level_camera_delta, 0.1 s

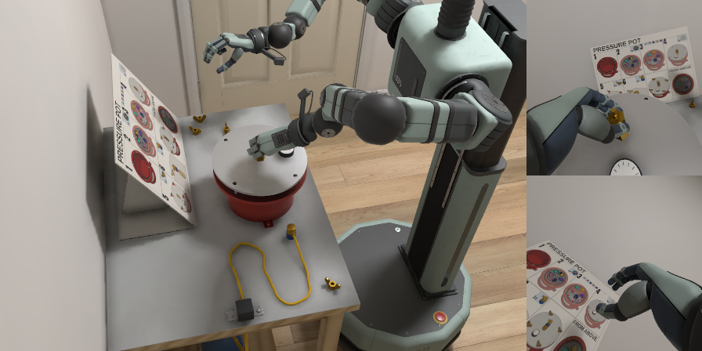R -129 845 1203, -69 57 -44, -56 -81 -16, 35, tips 13 15 105, 20 63 105, 5 63 106, -8 34 55. L -11 919 973, -36 78 51, 87 9 48, 17, tips 13 -24 104, 18 -51 105, 3 -55 105, -10 -50 102. Base. Camera 1101, 0 73 69, 100 0 0

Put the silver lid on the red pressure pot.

R500500500500500500501t500500500i500500500r500500500 L501504500500500500485t502472487i499515494m501510496r501504499 B500500500
